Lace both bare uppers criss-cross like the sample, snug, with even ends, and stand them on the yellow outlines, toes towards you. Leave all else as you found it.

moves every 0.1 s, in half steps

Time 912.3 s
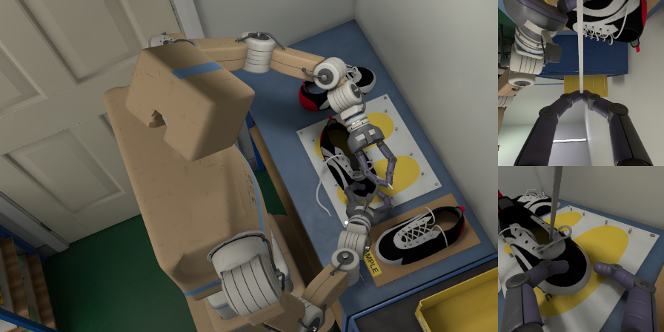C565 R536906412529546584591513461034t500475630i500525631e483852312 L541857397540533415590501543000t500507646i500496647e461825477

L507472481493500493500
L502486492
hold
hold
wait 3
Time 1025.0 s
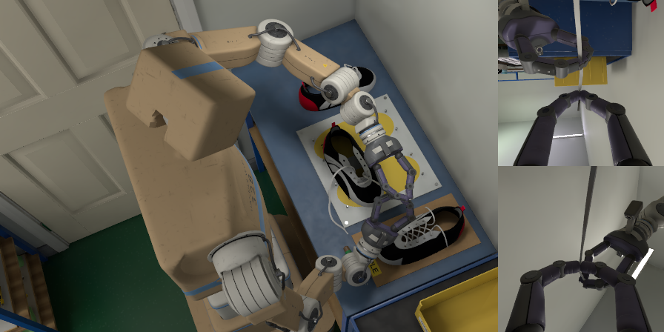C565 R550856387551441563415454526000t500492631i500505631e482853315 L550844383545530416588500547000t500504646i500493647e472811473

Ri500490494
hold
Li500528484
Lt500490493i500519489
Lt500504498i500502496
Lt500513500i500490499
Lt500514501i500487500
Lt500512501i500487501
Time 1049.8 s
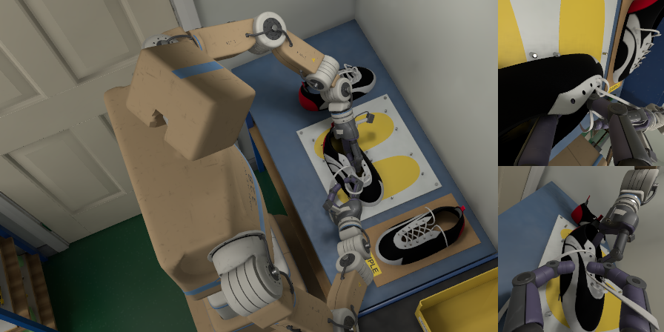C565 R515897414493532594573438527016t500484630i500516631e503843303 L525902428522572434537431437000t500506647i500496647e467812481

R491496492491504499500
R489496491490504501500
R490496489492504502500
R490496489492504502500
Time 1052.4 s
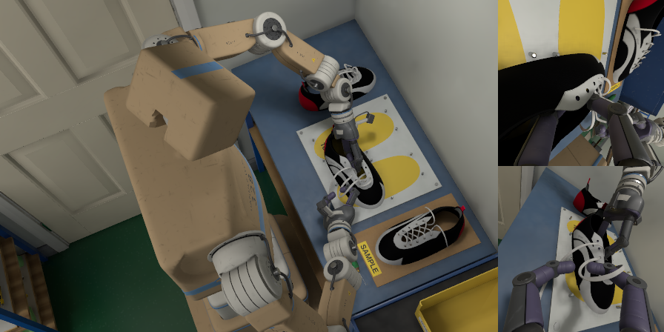C565 R512897408502546589584451523016t500484630i500516630e499843294 L525902428522572434537431437000t500506647i500496647e467812481

R505500491499510509500
R505500491498512508500
R504498490499512506500
R502496489500512507500
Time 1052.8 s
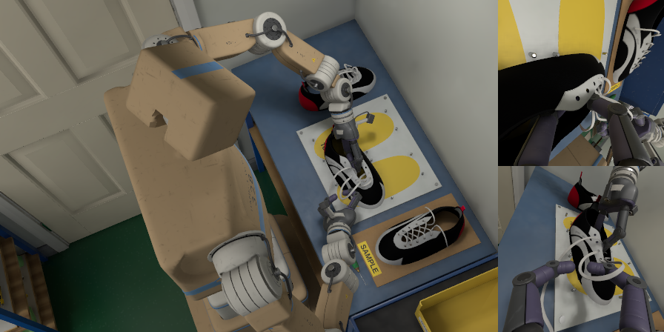C565 R513898406506547588588456517016t500484630i500516630e497844293 L525902428522572434537431437000t500506647i500496647e467812481

R500494488500512507500
R501494487500514507500
R500494488500514507500
R500494488500512507500
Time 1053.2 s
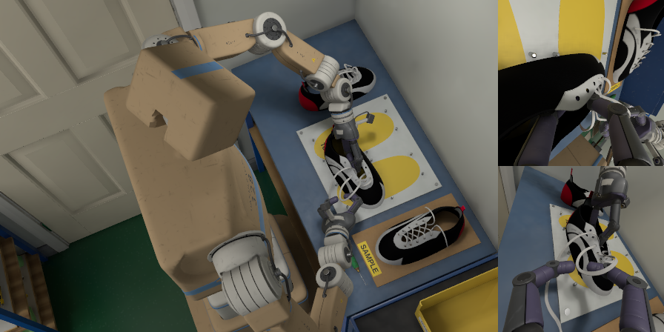C565 R514897403512547588592461508016t500484630i500516630e494844290 L525902428522572434537431437000t500506647i500496647e467812481

R499492490500512507500
R499492490500512507500
R497494489500514507500
R500492488500512507500
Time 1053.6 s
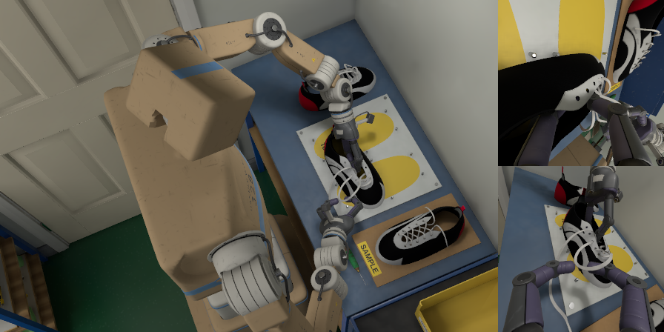C565 R514896401517547586594466500016t500484630i500516630e491845288 L525902428522572434537431437000t500506647i500496647e467812481

R500492488500512507500
R500494493500510504500
R498496496
hold
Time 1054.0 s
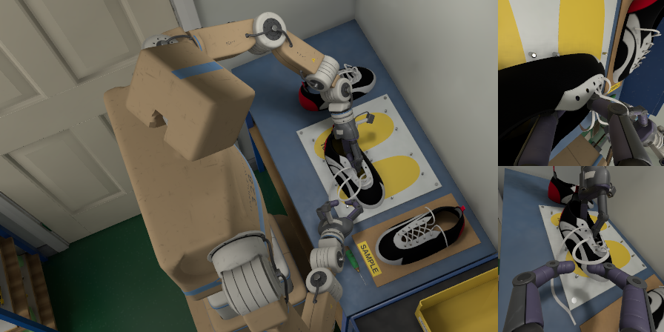C565 R514895400521548585595470494016t500484630i500516630e489845287 L525902428522572434537431437000t500506647i500496647e467812481

hold
hold
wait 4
R509504501504508509500
R518512502506516518500t500494500i500506501
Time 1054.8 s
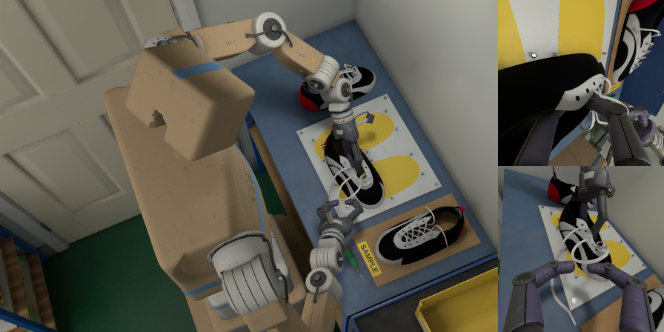C565 R515896400521548585595471492016t500484630i500516630e489845287 L525902428522572434537431437000t500506647i500496647e467812481

R528520501509524524500t500491501i500509501
R533522499510530530500t500492500
R538524500511532532500i500505500
R540522503511532532500
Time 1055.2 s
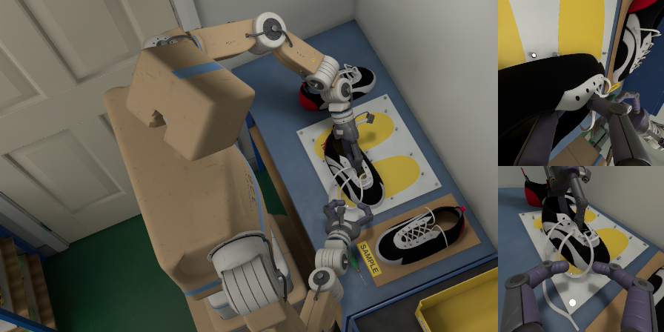C565 R522900400528547584596492472033t500475630i500524631e486848291 L525902428522572434537431437000t500506647i500496647e467812481

R542520507508530529500
R542516512507524523500
R539504517505516515500e518504532
R536494522502508508500
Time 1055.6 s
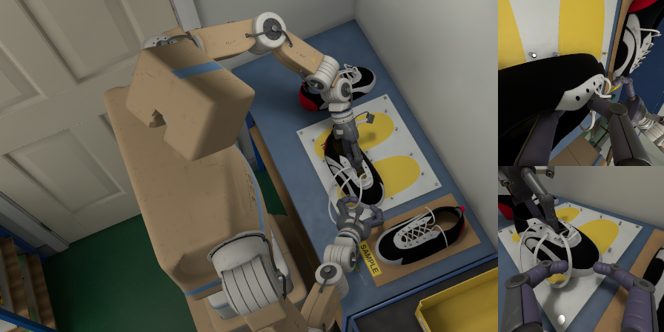C565 R531904402534547581589510456034t500474630i500525631e486849297 L525902428522572434537431437000t500506647i500496647e467812481

R533486527
R529484529
R518494528
R506506525
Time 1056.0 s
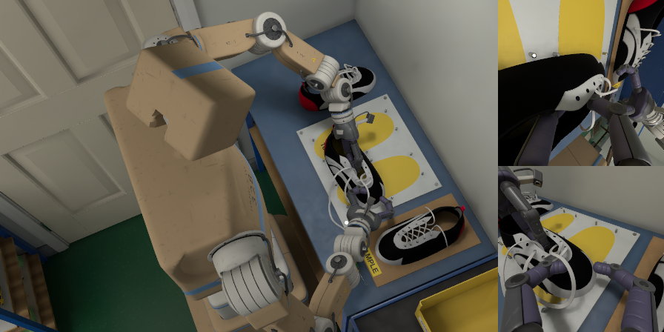C565 R537902408535548581589512455034t500474630i500525631e490849303 L525902428522572434537431437000t500506647i500496647e467812481

R498506515
hold
hold
hold
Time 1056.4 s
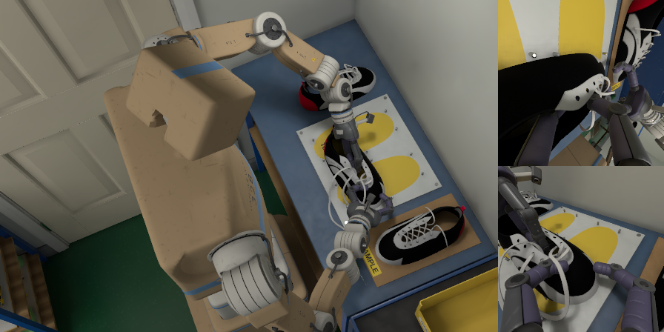C565 R537903410535548581589511455034t500474630i500525631e490850305 L525902428522572434537431437000t500506647i500496647e467812481

hold
hold
R501498498
hold
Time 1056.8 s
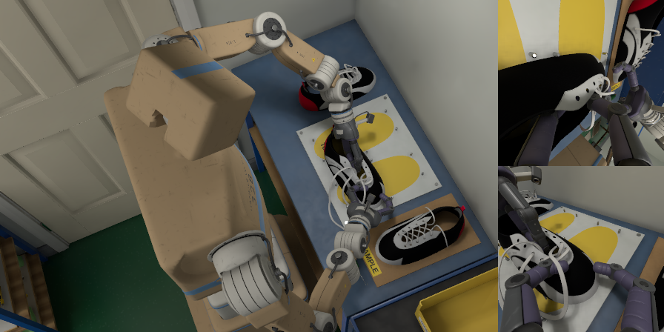C565 R538904409535548581589511455034t500474630i500525631e490850305 L525902428522572434537431437000t500506647i500496647e467812481

hold
hold
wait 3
R498500499
R498502499
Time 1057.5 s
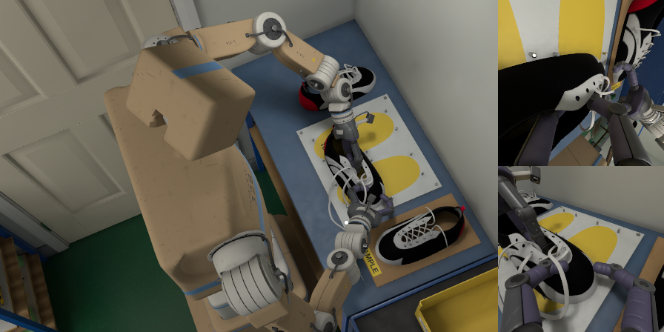C565 R538904409535548581589511455034t500474630i500525631e491850305 L525902428522572434537431437000t500506647i500496647e467812481

R497504501
R497504501
R497504498
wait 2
R498506499
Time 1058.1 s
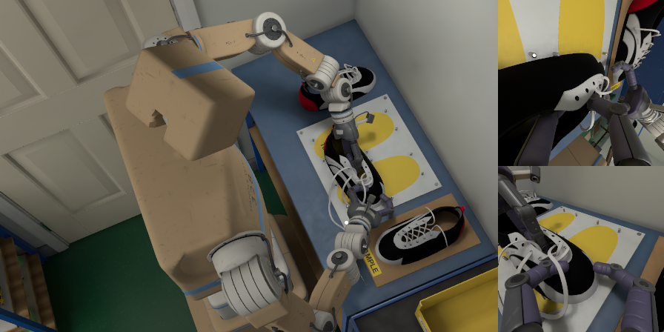C565 R538904410535547581589512455033t500475630i500525631e490850305 L525902428522572434537431437000t500506647i500496647e467812481

hold
L498496499498500499500
Rt500499502 L499492497498500496500
L499490497497500493500
L500488496496500491500
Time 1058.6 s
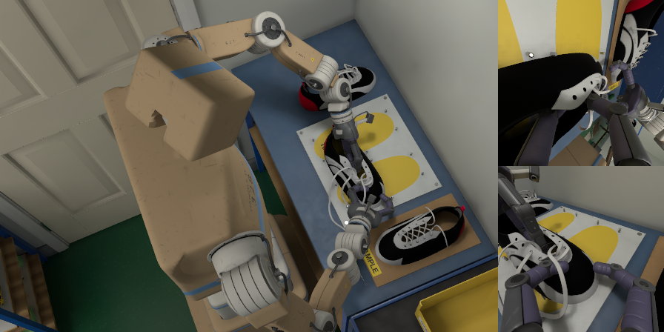C565 R538904410534547581589512455033t500475629i500525631e491850306 L526901427523571433535430438000t500506647i500496647e466812482

L500488493496500488500
R498504499t500499502 L501486491494502487500
L501486491493502484500
L501486491493500484500
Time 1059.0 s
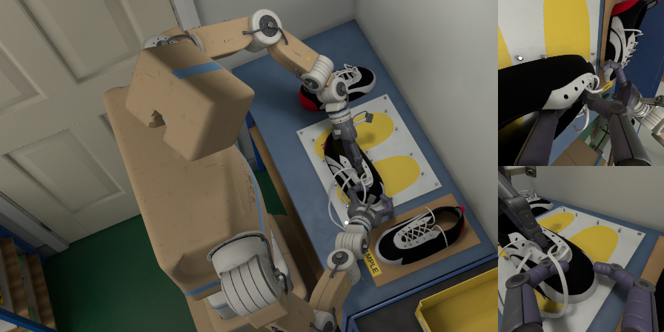C565 R538904410534547581589512456033t500475630i500525631e491850306 L526899426529565430528424441000t500506647i500496647e464813485

L501484491494500482500
L504482490494500480500
L503480488492500479500
Rt500498502 L503482488492500479500
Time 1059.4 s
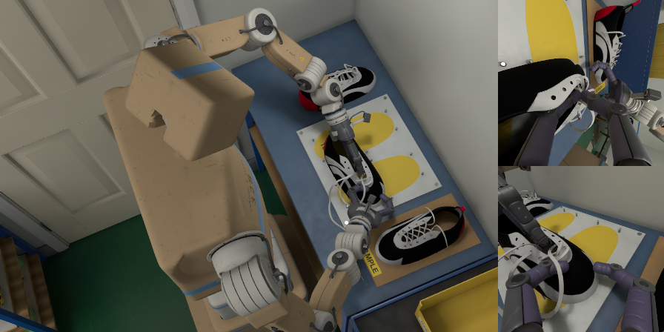C565 R538904410534547581589512456033t500475630i500525631e491850305 L527896424537558427518419445000t500506647i500496647e461815487

L503480488492500479500t500481490i500527484
L504480486491502476500t500487494i500519490
L506480487491502476500t500489495i500516492
L506480487491502476500
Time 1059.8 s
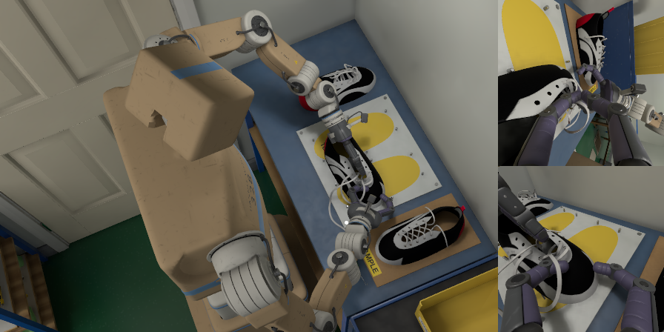C565 R538904409534547581589512456034t500475630i500525631e491850306 L528892421545547424504414450000t500506647i500495647e457819488

L504480486491500476500
L503480483491500476500
L505480484490502475500
L504480486490502475500t500488495i500517492
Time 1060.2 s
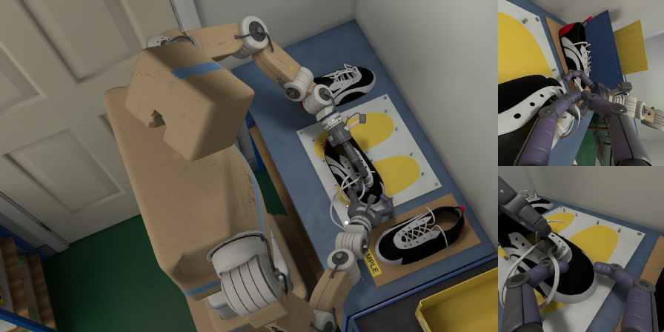C565 R538904409534547581589512456034t500474630i500525631e491850305 L530888418551533421488411455000t500506647i500495647e455823486

L503480488490500478500t500488494i500518491
L504478486490500478500t500487494
L504478486490500478500
L504478486490502478500t500485493i500522489
